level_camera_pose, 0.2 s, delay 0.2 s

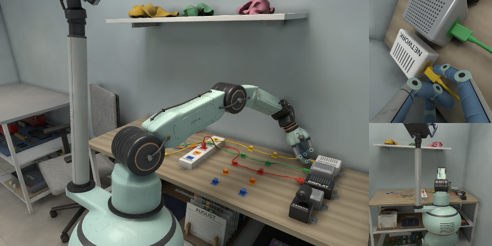R 527 590 994, 48 78 -39, -66 62 43, 21, tips 0 27 99, 13 6 146, -13 6 146. Base. Camera 622, -1 37 93, 100 3 0
R632647499548578461434562543021t500500500i500500500m500500500 B500500500

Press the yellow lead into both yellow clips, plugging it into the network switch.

R633648497549578462433562541007i483495492m516494491
